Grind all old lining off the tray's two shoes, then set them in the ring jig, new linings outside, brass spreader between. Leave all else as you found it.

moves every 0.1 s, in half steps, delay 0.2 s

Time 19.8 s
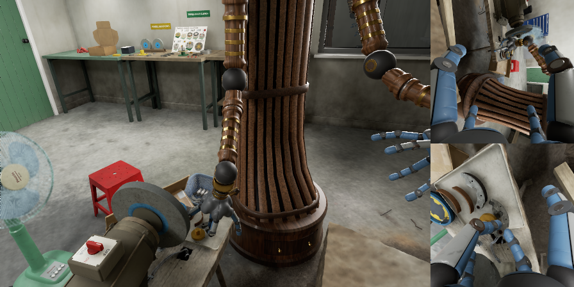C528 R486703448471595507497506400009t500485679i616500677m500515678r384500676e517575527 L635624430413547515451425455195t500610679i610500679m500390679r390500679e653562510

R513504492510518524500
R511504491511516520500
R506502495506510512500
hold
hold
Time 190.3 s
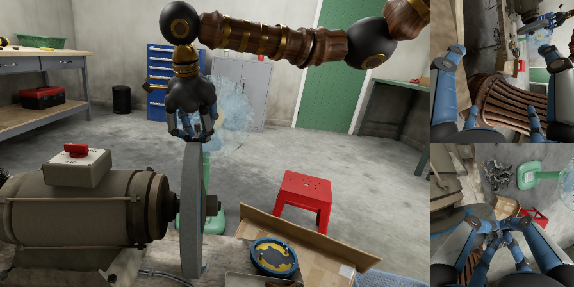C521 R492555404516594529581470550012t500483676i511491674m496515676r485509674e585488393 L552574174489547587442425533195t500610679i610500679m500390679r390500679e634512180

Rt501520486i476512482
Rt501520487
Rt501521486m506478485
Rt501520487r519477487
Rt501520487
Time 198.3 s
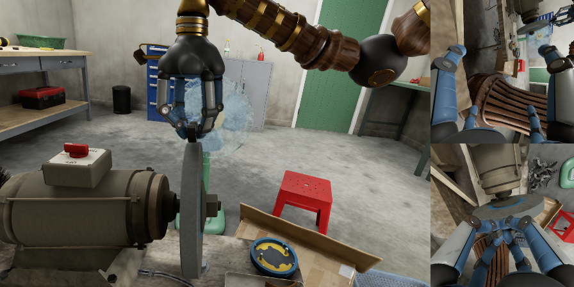C521 R491539367506599491585499552012t500483676i511491673m496514676r485509674e587497384 L552574174489547587442425533195t500610679i610500679m500390679r390500679e634512180

Rt502520487
Rt502520487i477509483
Rt502522485i475509481
Rt502522486
Rt502520487
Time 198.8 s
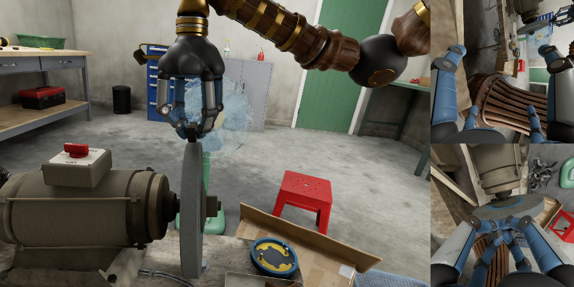C521 R491539367506599491585499552012t500483676i511491673m496514676r485509674e587497384 L552574174489547587442425533195t500610679i610500679m500390679r390500679e634512180

Rt502520487i476509482
Rt502521486i477509483
Rt502522485i475509481
Rt502521486
Rt502521486
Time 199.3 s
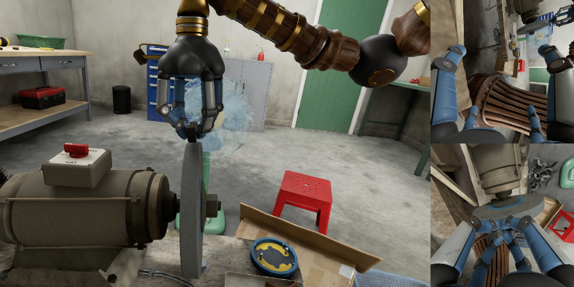C521 R491539367506599491585499552012t500483676i511491673m496514676r485509674e587497384 L552574174489547587442425533195t500610679i610500679m500390679r390500679e634512180

Rt502521486i477509483
Rt502522485i475509481
Rt502521485
Rt502521486
Rt502521486i477509483
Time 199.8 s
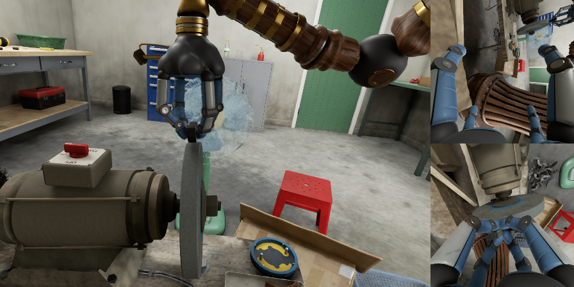C521 R491539367506599491585499552012t500483676i511491673m496514676r485509674e587497384 L552574174489547587442425533195t500610679i610500679m500390679r390500679e634512180

Rt502521486m507482488
Rt502522485i475509480
Rt502521486
Rt502521486
Rt502521486i477509483
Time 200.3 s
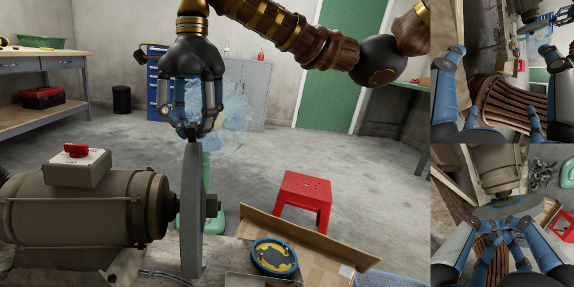C521 R491539367506599491585499552012t500483676i511491673m496514676r485509674e587497384 L552574174489547587442425533195t500610679i610500679m500390679r390500679e634512180

Rt502521486
Rt502521486
Rt502522485i475509480
Rt502521486
Rt502521486
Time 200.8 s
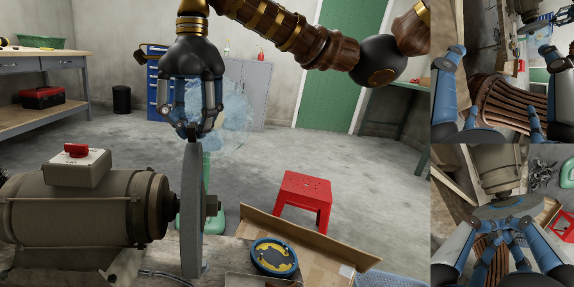C521 R491539367506599491585499552012t500483676i511491673m496514676r485509674e587497384 L552574174489547587442425533195t500610679i610500679m500390679r390500679e634512180

Rt502521486i477509483
Rt502521486
Rt502521486
Rt502522485i475509480
Rt502521485
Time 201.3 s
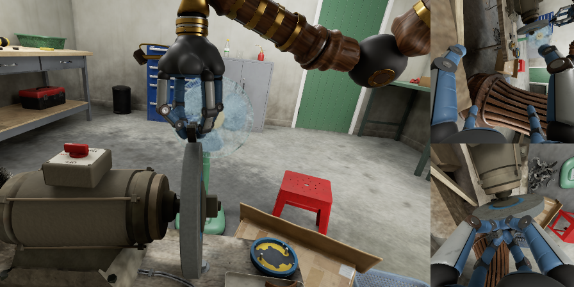C521 R491539367506599491585499552012t500483676i511491673m496514676r485509674e587497384 L552574174489547587442425533195t500610679i610500679m500390679r390500679e634512180

Rt502521486
Rt502521486i477508483
Rt502521486
Rt502521486m507482489
Rt502521486
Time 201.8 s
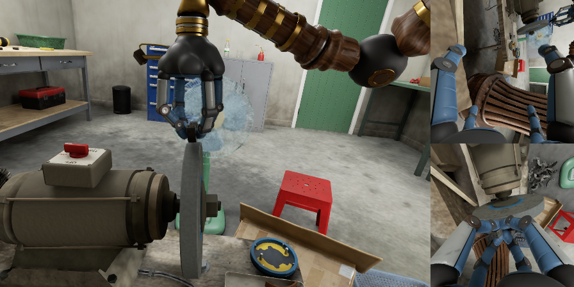C521 R491539367506599491585499552012t500483676i512491673m496514676r485509674e587497384 L552574174489547587442425533195t500610679i610500679m500390679r390500679e634512180

Rt502521486
Rt502521486
Rt502521486
Rt502521486
Rt502521486
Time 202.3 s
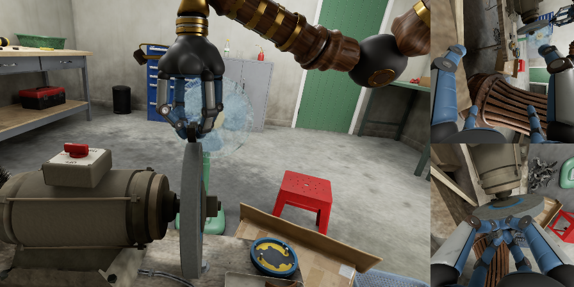C521 R491539367506599491585499552012t500483676i512491673m496514676r485509674e587497384 L552574174489547587442425533195t500610679i610500679m500390679r390500679e634512180

Rt502521486
Rt502521486
Rt502521486m507483489
Rt502521486
Rt502521486
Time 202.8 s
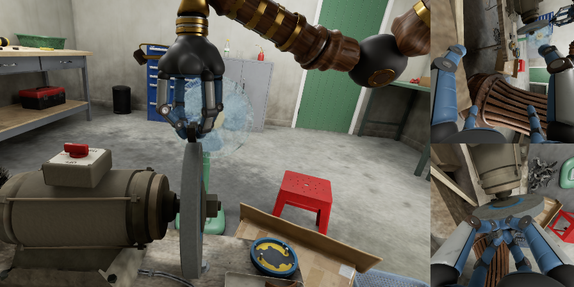C521 R491539367506599491585499552012t500483676i512491673m496514676r485509674e587497384 L552574174489547587442425533195t500610679i610500679m500390679r390500679e634512180

R503500500t502521486
R504502502499500498500t502521486
R504502502t502521486
R503500500t502521486
R503500498t502521486r517478488
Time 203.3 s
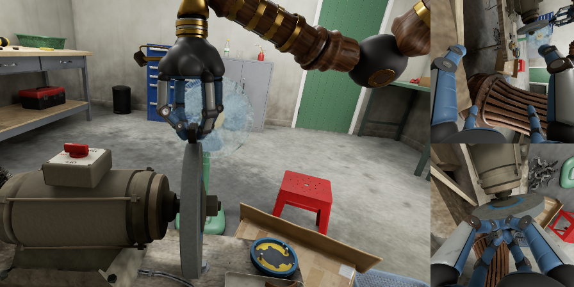C521 R491540368507599491585499552012t500483676i512491673m496514676r485509674e587497384 L552574174489547587442425533195t500610679i610500679m500390679r390500679e634512180

R503500498t502521486
Rt502521486
Rt502521486
Rt502521486
Rt502521485
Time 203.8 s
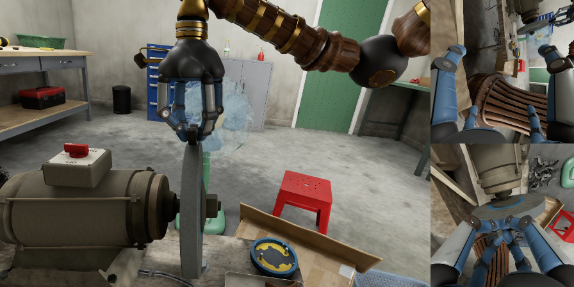C521 R491540367507599491585499552012t500483676i512491673m496514676r485509674e587497384 L552574174489547587442425533195t500610679i610500679m500390679r390500679e634512180

Rt502521485
Rt502521485
Rt502521485i474508480
Rt502521486
Rt502521486
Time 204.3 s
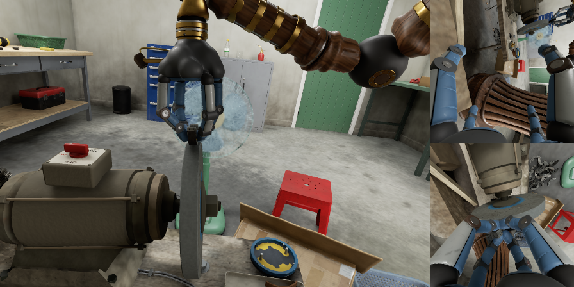C521 R491540367507599491585499552012t500483676i511491673m496514676r485509674e587497384 L552574174489547587442425533195t500610679i610500679m500390679r390500679e634512180

Rt502521486i477508483
Rt502521486
Rt502521486
Rt502521486
Rt502521486
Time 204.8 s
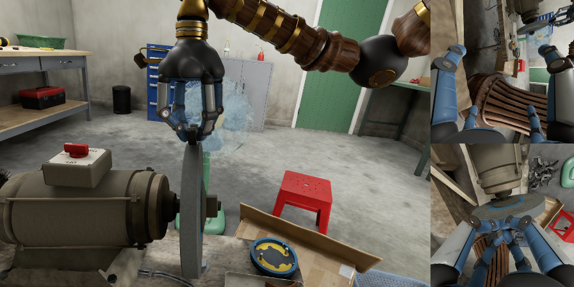C521 R491540367507599491585499552012t500483676i512491673m496514676r485509674e587497384 L552574174489547587442425533195t500610679i610500679m500390679r390500679e634512180

Rt502521486
Rt502521486
R503498500t502521486
Rt502521486
Rt502521486i477507484
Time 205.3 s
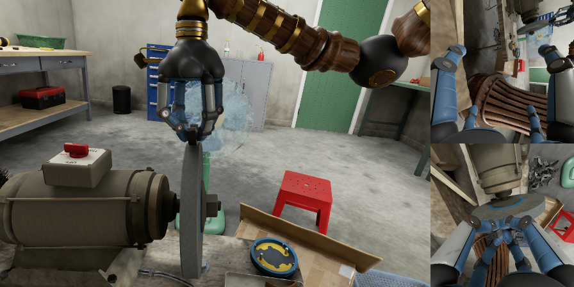C521 R491541367507599491585499552012t500483676i512491673m496514676r485508674e587497384 L552574174489547587442425533195t500610679i610500679m500390679r390500679e634512180

Rt502521486
Rt502521486r517479489
Rt502521486
Rt502521486
Rt502521486
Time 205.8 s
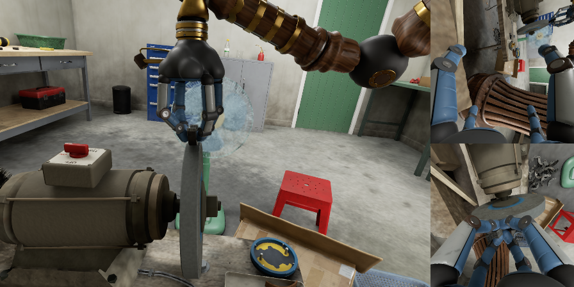C521 R491541367507599491585499552012t500483676i512491673m496514676r485509674e587497384 L552574174489547587442425533195t500610679i610500679m500390679r390500679e634512180

Rt502521486m507484490
Rt502521486
Rt502521486i477507483
Rt502521486
Rt502521486
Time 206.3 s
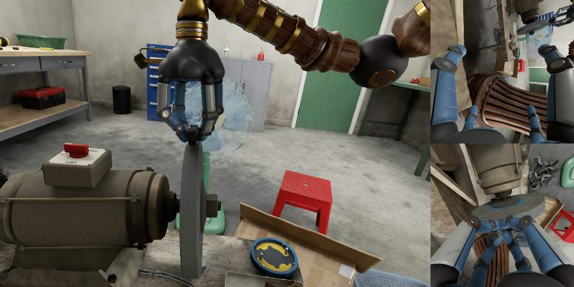C521 R491541367507599491585499552012t500483676i512491673m496514676r485509674e587497384 L552574174489547587442425533195t500610679i610500679m500390679r390500679e634512180

Rt502521486
Rt502521486
Rt502521486
Rt502521486
Rt502521486
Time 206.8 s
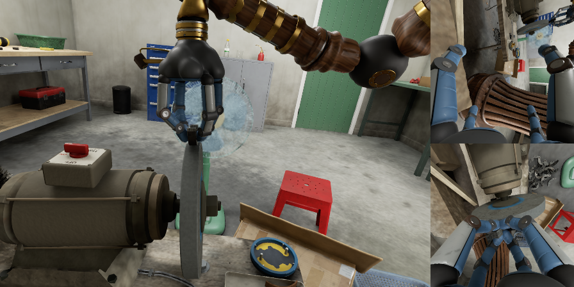C521 R491541367507599491585499552012t500483676i512491673m496514676r485509674e587497384 L552574174489547587442425533195t500610679i610500679m500390679r390500679e634512180

Rt502521486
Rt502521486
Rt502521486
Rt502521486
Rt502521486
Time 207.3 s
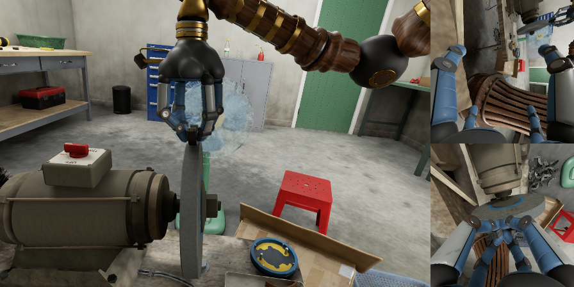C521 R491541367507599491585499552012t500483676i512491673m496514676r485509674e587497384 L552574174489547587442425533195t500610679i610500679m500390679r390500679e634512180

Rt502521486
Rt502521486
Rt502521486
Rt502521486i477506483
Rt502521486
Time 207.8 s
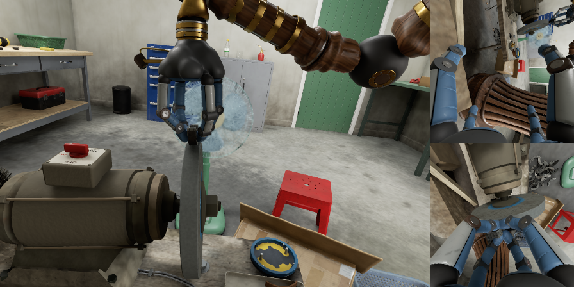C521 R491541367507599491585499552012t500483676i512491673m496514676r485509674e587497384 L552574174489547587442425533195t500610679i610500679m500390679r390500679e634512180

Rt502521486
Rt502521486
Rt502521486
Rt502521486
Rt502521486
